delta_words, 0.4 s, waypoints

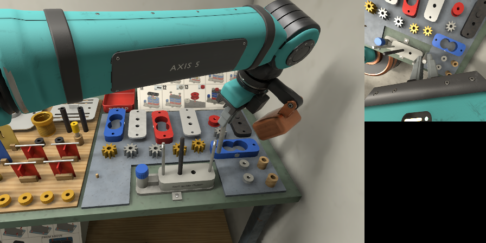R 120 331 428, -20 95 23, 74 -1 67, 11. Camera 512, 3 63 78, 100 -5 0

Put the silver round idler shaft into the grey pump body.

R left 59 down 16 near 37 ccw 33 close 11
